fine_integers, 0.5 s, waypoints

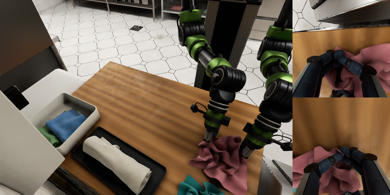R 566 112 15, -3 6 -100, -100 7 3, 0, tips 0 -6 141, 12 6 144, -12 6 144. L 569 232 15, -4 -3 -100, 98 -17 -3, 0, tips 0 1 140, 12 -3 143, -12 -3 143. Base. Camera 961 110 600, -57 -39 -72, -49 87 -7
56566,11200,1478,-21194,22858,1008,0,0,-578,14134,1152,628,14358,-1151,643,14406,56874,23245,1486,-24043,-20162,710,0,0,93,13962,1152,-302,14280,-1151,-292,14283,0,0,0

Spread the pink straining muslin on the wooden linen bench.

56529,11236,1400,-21197,22851,1016,0,0,1037,13223,1151,-714,13732,-1151,-708,13781,56910,23238,1500,-24044,-20160,706,0,0,552,14562,1152,-338,14693,-1151,-274,14684,-3,10,3
